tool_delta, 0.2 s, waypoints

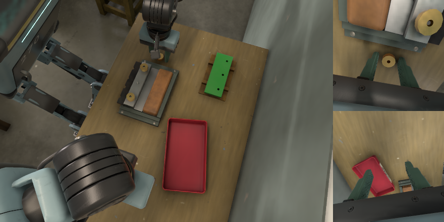R -78 463 19, 0 100 0, -94 0 34, 66. L -22 651 436, -1 100 0, -94 -1 33, 39. Base. Camera 663, 0 94 34, 100 0 0

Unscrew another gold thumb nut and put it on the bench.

R500500500 L500500493 B500500500
